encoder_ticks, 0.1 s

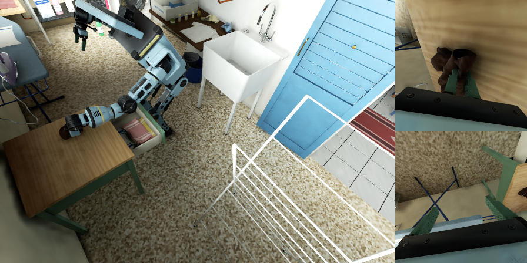R joints 117 76 -52 140 91 -100 62, 406 -316 962, 41 0 -91, 0 100 0, 110. L joints 92 10 -13 45 46 -88 -5, 722 191 735, 18 -51 -84, 22 86 -47, 17. Torso joints 292. Base. Camera 640 1185 1806, -43 -40 -81, -77 62 10
3379,2911,1454,3642,3079,911,2752,110,3096,2156,1903,2560,2575,1045,1990,17,292,0,0,2048

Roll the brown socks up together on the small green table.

3379,2910,1454,3641,3078,910,2752,110,3095,2157,1902,2557,2573,1046,1989,12,292,0,0,2048
